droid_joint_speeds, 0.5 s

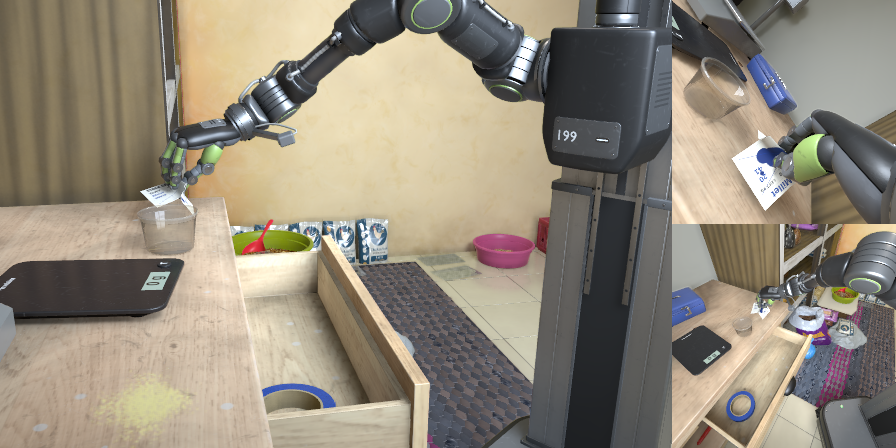R joints 123 3 -52 96 -41 43 56, 546 -481 228, 33 -27 -91, 89 -25 39, 1, tips 17 44 111, 24 60 112, 6 62 113, -11 59 112, -28 60 99. Torso joints 674. Camera 1150 438 473, -70 -66 -28, -69 73 0

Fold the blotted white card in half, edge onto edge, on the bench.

[-0.37, 0.01, 0.10, 0.05, 1.10, 0.62, -0.69, 1.00, 0.000, 0.000, 0.000, 0.000, 0.000, 0.000, 0.000, 0.000, 0.000, 0.000, 0.000, 0.000, 0.000, 0.000, 0.000, 0.000]
